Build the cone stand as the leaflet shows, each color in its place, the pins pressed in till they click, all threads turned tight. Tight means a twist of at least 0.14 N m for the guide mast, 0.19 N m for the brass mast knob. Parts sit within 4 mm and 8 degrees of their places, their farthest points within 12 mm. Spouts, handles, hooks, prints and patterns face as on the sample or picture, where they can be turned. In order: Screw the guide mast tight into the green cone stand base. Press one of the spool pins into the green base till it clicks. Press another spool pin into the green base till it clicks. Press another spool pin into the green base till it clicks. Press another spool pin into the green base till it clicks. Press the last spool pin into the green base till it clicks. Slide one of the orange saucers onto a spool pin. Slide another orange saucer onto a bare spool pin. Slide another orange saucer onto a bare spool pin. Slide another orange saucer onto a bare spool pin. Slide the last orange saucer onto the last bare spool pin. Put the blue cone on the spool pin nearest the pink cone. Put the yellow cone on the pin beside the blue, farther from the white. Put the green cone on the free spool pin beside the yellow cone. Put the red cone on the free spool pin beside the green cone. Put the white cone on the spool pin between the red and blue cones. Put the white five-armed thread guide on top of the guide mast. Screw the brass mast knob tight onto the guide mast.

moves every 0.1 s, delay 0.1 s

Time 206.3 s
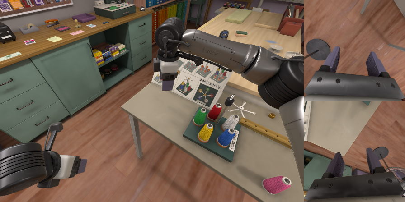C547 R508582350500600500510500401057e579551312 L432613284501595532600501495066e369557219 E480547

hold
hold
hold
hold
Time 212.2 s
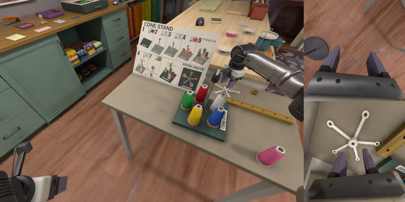C548 R602622393500600500530500405040e618572313 L425616271495595532599501514066e375560194 E468547

R507505502
R503502501500501500500
R500500500
hold
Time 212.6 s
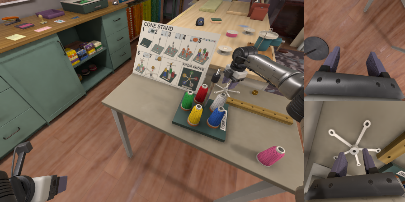C548 R605624394500600500529500404040e617573313 L425616271495595532599501514066e375560194 E468547

R499500500
R500505500
R500510500
R500514500
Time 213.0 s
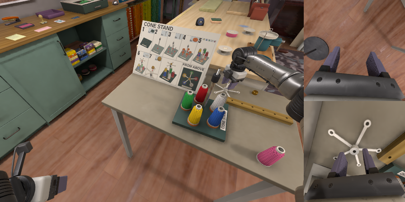C548 R605625394500600500529500404040e617574313 L425616271495595532599501514066e375560194 E468547

R500516500
R500513501
R500509500
hold
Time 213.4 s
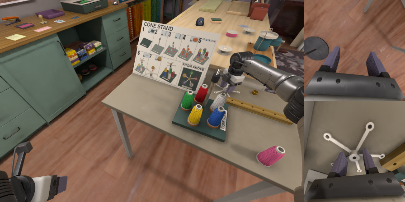C548 R605631394500600500529500404040e616576314 L425616271495595532599501514066e375560194 E468547

hold
hold
R500500500500500500481
hold
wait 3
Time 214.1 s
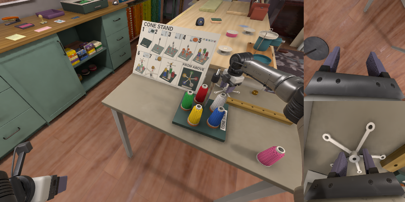C548 R605631394500600500529500404038e616576314 L425616271495595532599501514066e375560194 E468547

hold
hold
hold
R500495500500499500497
R500487500
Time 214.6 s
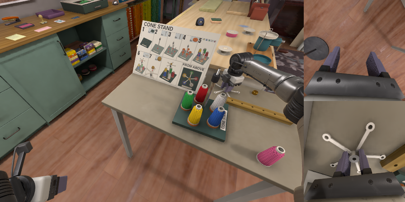C548 R605631394500600500529500404023e616576314 L425616271495595532599501514066e375560194 E468547

R499475499501497500500
R498463497500495500500
R495454492500493500500
R492450487500492500500
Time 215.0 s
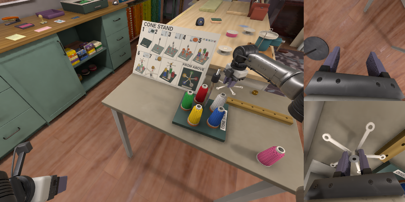C548 R604619393500600500534500406023e618573313 L425616271495595532599501514066e375560194 E468547

R488452480500491500500
R484455475500491500500
R480459470499491500500
R478461468499491500500
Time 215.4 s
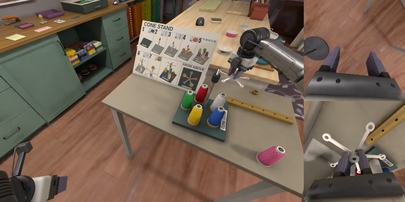C548 R598600384500600501546501411023e624568308 L425616271495595532599501514066e375560194 E468547

R478462467499491500500
R477461468500491500500
R476461469500491500500e503490496
R474461471499491500500
